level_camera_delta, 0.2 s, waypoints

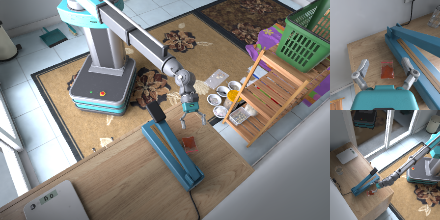R 151 697 396, 19 44 -88, -98 1 -21, 70. Camera 834, 4 83 56, 100 -5 0

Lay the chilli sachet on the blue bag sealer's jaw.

R500524500498500499500
